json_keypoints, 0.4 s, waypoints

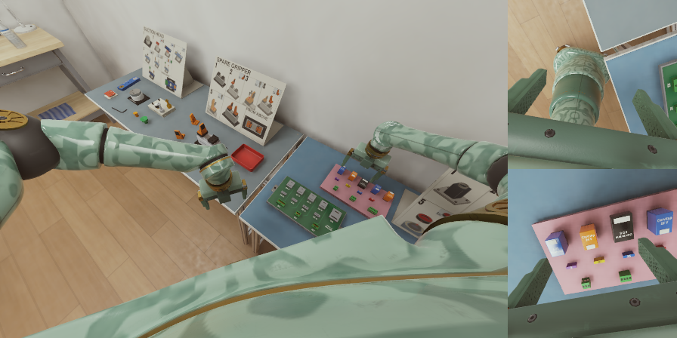R 350 -546 83, -1 1 -100, -84 -54 0, 110. L 348 -8 157, 0 0 -100, 0 -100 0, 110. Base. Camera 86 -22 700, 54 -17 -83, -30 -96 0
{"right": {"points": [350.4, -547.0, 203.2, 404.2, -510.6, 83.2, 295.0, -581.0, 83.2]}, "left": {"points": [347.9, -8.2, 276.9, 347.8, -73.1, 156.9, 347.6, 56.9, 157.0]}, "base": [0.0, 0.0, 0.000]}

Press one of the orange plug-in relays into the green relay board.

{"right": {"points": [356.8, -552.7, 182.2, 375.6, -540.5, 62.1, 337.6, -565.0, 62.2]}, "left": {"points": [347.7, -8.1, 276.6, 347.7, -73.0, 156.6, 347.5, 57.0, 156.7]}}
